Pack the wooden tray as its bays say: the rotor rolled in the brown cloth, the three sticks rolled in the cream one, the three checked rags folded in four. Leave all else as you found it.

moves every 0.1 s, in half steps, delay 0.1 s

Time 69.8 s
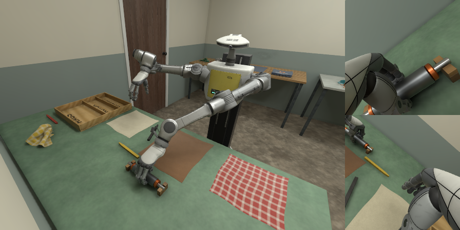C530 R455594482500600500442500418104t509490633i525612635m507613635r489613631e460572584 L476640368490599487559517579027t516468634i524425635m506424635r489423631e573581440

Lt502472489
Lt502471489i499516496
L509490505t502471489
L508486506t502471489e482522527
L508484506t502471489e482518524
L508478506t502470489e495492504
L510474503t502470489e508476483
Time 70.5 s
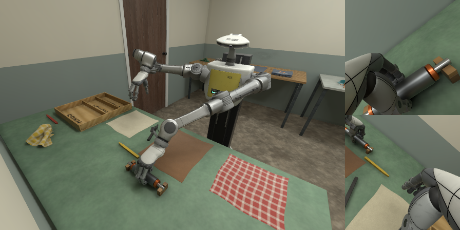C530 R455594482500600500442500418104t509490633i525612635m507613635r489613631e460572584 L475640368490599487559517579028t515469634i525425635m506425635r489423631e571583443

L513470503t502470489e511474476
L512468504t502470488i499514496m500508497e513480483
L512466507t502469488
L511466509t502469488
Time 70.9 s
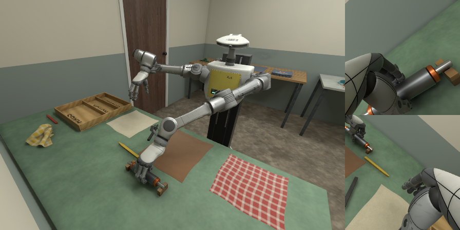C530 R455594482500600500442500418104t509490633i525612635m507613635r489613631e460572584 L475638367490599487559517579028t515469634i525426635m506425635r489423631e574579439

L511464506t502469488
L511456509t502470488
L511454509t501470488
L511462509t501469488
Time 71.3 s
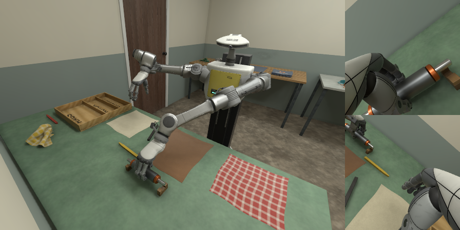C530 R455594482500600500442500418104t509490633i525612635m507613635r489613631e460572584 L476633368490599487559517579028t515469634i525426635m506425635r489424631e576573436

Lt501470488
L508486506t501470488
Lt501470488
Lt501470488
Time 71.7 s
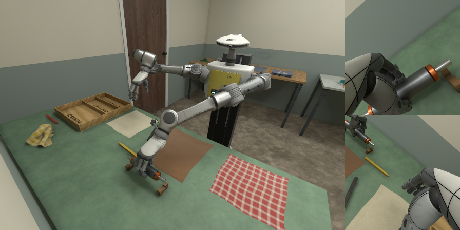C530 R455594482500600500442500418104t509490633i525612635m507613635r489613631e460572584 L476630368490599487559517579028t515469634i525426635m506425635r489424631e577570435

R510498500t500503501i500497501m500497500r500497500 L516482515t501470488
R519504495t500507502m500498500 L532478534501500498500t501470489
R525508491t500501500i500499500m500499500r500499500 L545474547t501470489
R526508490500502500500t500502500i500498500m500497500r500497500 L548476552504500498500t501470489
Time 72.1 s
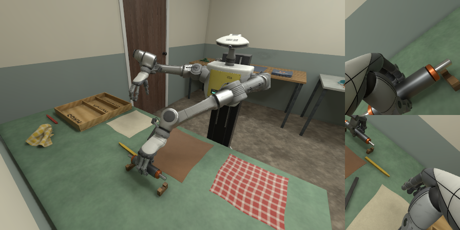C530 R456595481500600500442500418101t509493634i525610636m507611635r489611631e460572584 L478629371490599487559517579028t515469634i525426635m506425635r489424631e581564431

R525510491t500502499m500495500r500495500 L545480553505500496500t501470488
R525510491t501504500i500501499m500495500r500495500 L542486553505500496500t501470488e528464484
R525510491t501504500i500500498m500495500r500495500 L542490553505500496500t501470489e528466486
R525510491499502502500t501504500i500497498m500495500r500495500 L546490555505500496500t501470489e524468488
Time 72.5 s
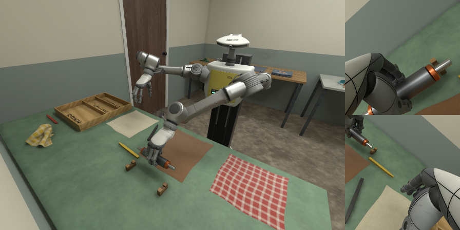C530 R461598479501600500441500419092t510497634i524603637m506606635r489606631e459574581 L486627382492599489559514579028t515469634i525426635m506425635r489424631e591551424

R526510492t501504500i500502499m500495500r500495500 L547490557505500496500t500470489e523470490
R526510492t501504500i500510499m500495500r500495500 L550494559505500496500t500470489r500505499e525472491
R525510494t501504500m500495500r500495500 L549494561505502496500t500470489e522476491
R525512494t501504500m500495500r500495500 L548498559505500496500t500470489e519478495
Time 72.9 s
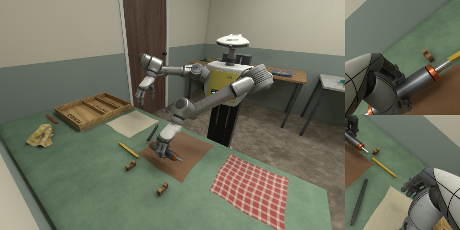C530 R465601476500600500441500419085t511502634i525608636m506600635r489600631e459576578 L496627393494599491559511580028t515469634i525426635m506425635r489424631e598544422

R525512494500502500500t501504500m500495500r500495500 L546498558506500495500t500470488e515482497
R523512493t501504500m500495500r500496500 L544498557506500495500t500470488e514482498
R525512494t501504500m500495500r500495500 L543498556505500496500t500470489e511486499
R524512496t501504500m500496500 L542500553505500496500t500470489e510490497
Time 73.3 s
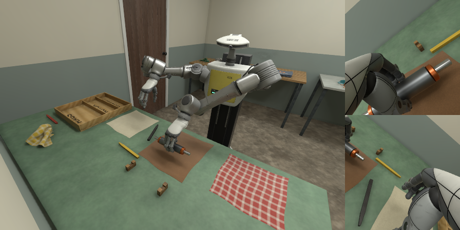C530 R470604475500600500440500420079t511507634i524612635m506593635r489593631e458577575 L505629406496600495560507580028t515469634i525426635m506425635r489424631e603539420

R524512496t501504500m500496500r500496500 L539500548505500496500t500470489e508490499
R524512496t501504500 L535502542505500496500t500470489e504494501
R524512496t501504500m500496500r500496500 L530502536505500496500t500470489e502498501
R525514497t501504500 L524502531505500496500t500470489e500500500
